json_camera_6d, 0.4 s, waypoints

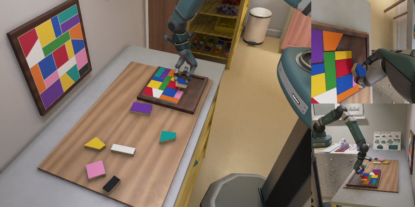R 113 -104 1111, -33 91 23, 89 23 39, 22, tips 15 21 125, 15 71 125, 6 45 65. Base. Camera 746, 0 -75 -66
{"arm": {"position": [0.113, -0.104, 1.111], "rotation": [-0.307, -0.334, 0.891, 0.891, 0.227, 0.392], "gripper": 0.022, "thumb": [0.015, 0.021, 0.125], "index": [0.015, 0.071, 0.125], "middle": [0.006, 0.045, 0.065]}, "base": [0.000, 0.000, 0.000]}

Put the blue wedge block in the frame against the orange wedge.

{"arm": {"position": [0.132, -0.131, 1.153], "rotation": [0.178, -0.346, 0.921, 0.946, 0.319, -0.063], "gripper": 0.007, "thumb": [0.015, 0.028, 0.124], "index": [0.016, 0.065, 0.124], "middle": [0.006, 0.045, 0.065]}, "base": [0.000, 0.000, 0.000]}
